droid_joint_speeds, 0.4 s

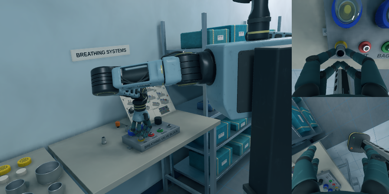R joints 102 61 -89 112 -80 98 45, 434 -242 295, 0 0 -100, -99 -13 0, 112, tips 19 -66 131, 19 66 131, -19 66 131, -19 -66 131. L joints 75 82 -99 113 -101 69 -24, 387 374 79, 0 0 -100, 55 -84 0, 16, tips 19 17 130, 19 -16 131, -19 -5 130, -19 6 130. Torso joints 784. Base. Camera -569 444 525, 96 -11 -25, -13 -99 -9

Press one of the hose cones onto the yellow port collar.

[0.00, 0.00, 0.00, 0.00, 0.00, 0.00, 0.00, 0.00, 0.000, 0.000, 0.000, 0.000, 0.000, 0.000, 0.000, 0.000, 0.000, 0.000, 0.000, 0.000, -0.01, -0.01, -0.01, -0.01, -0.01, -0.02, 0.00, 1.00, 0.000, -0.073, -0.054, 0.000, 0.089, -0.098, 0.000, 0.082, -0.105, 0.000, -0.085, -0.105, 0.000, 0.000, 0.000, 0.000]
